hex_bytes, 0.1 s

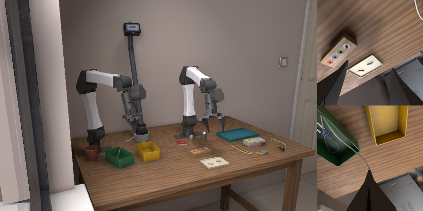R -119 446 1246, 24 94 -24, 93 -16 32, 0. L 312 483 1365, 8 93 -36, 89 -23 -40, 75. Camera 608, 0 24 97, 100 0 0

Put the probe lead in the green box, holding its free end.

8197A489881880B762FFF800800800800800800000
